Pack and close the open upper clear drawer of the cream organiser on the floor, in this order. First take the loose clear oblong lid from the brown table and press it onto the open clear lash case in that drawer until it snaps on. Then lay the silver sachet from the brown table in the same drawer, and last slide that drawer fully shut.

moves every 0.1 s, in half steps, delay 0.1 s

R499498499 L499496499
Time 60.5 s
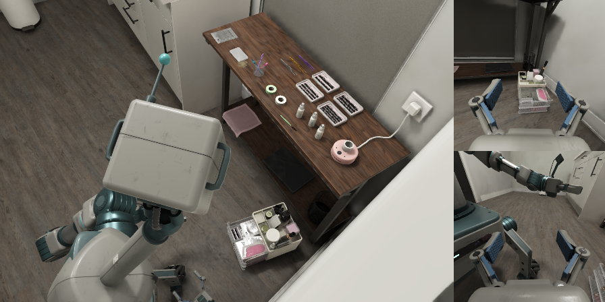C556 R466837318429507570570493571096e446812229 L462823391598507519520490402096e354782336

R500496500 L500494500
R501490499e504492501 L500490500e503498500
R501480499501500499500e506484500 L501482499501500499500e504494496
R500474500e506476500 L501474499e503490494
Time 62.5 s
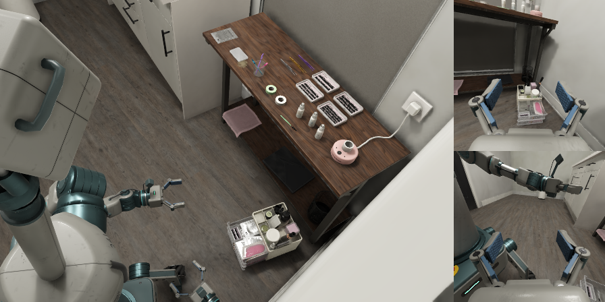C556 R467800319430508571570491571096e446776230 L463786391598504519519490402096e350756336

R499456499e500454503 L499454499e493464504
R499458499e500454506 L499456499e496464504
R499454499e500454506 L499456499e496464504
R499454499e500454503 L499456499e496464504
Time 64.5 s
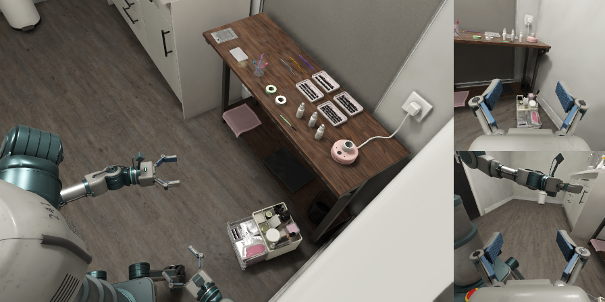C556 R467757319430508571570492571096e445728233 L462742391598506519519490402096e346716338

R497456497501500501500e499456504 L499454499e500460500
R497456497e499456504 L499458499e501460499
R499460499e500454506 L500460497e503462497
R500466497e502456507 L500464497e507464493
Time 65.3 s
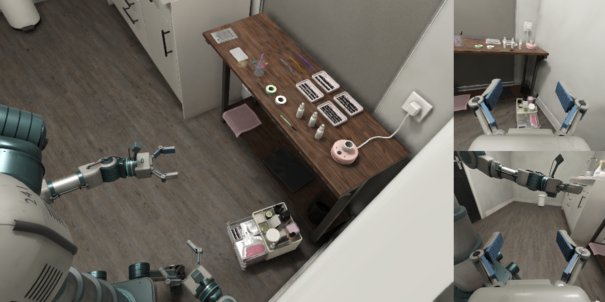C556 R466742319429507570570492571096e444710235 L462728391598506519519490402096e347701337

hold
hold
hold
L499494501499498499500
L499490510494494497500
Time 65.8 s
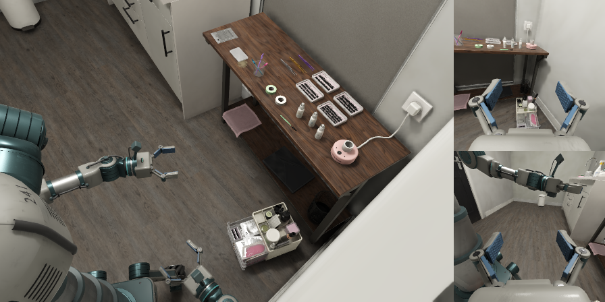C556 R466742319429507571570492571096e444710235 L462728391598507519519490402096e347700337

L502488521486488495500
L503484534477484489500
L501480545470478485500
L499478555462472482500
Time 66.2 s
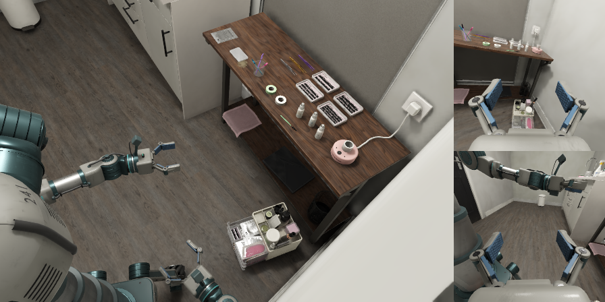C556 R466741319429507571570492571096e444710235 L463725397596504527528476407096e348701337

L497478564454468478500
L494478572446464473500
L488482578437460467500
L484488579430458460500
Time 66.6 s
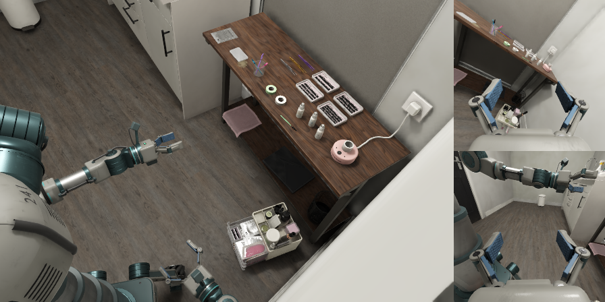C556 R466741319430507571570492571096e444710235 L463722410589502546539445426096e353704337

L479494580424454454500
L474502578419452449500
L471510573413450440500e548520496
L470520563409448436500e551520496
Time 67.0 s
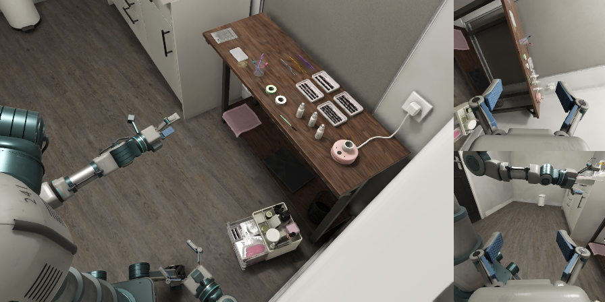C556 R466741319430507571570492571096e444710235 L459722427572509569529406482096e360707338

L470528551403444431500e555520498
L472534537400440425500e558518498
L476538519398438424500e562516496
L483536500396438424500e565514496
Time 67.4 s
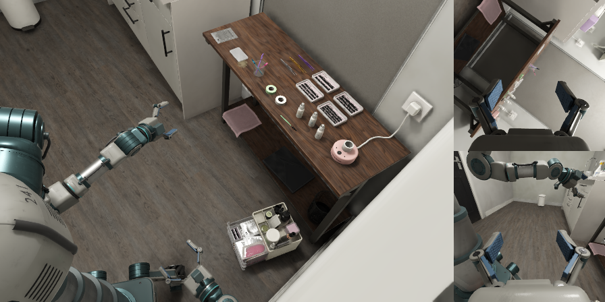C556 R466741319430507571570492571096e444710235 L453728439551532579474418551096e370711338

L487530485396436424500e564512498
L487516479401434427500e561510501
L479502485413432432500e557508502
L466488498427430440500e548504508
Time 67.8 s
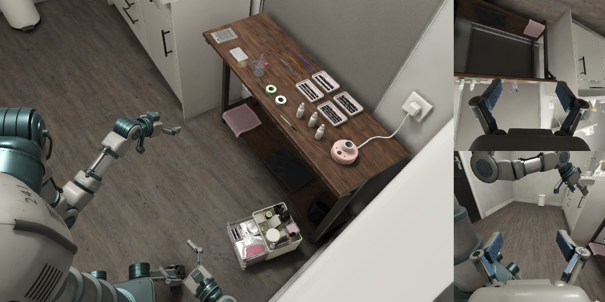C556 R466741319430507571570492571096e444710235 L450735437544565561416507553096e383714337

L451478511440426447500e541502512
L438474521450422454500e537502514
L432472524458418457500e533502515
L430472524463418458500e530502515
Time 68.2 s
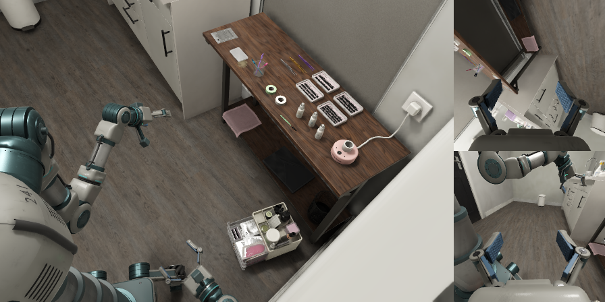C556 R466741319430507571570492571096e444710235 L439731440540574554415552490096e392714339

L428474519463418458500e530500515
L429478512465418458500e528500514
L434480505467418459500e527500512
L436484500470420459500e527500512
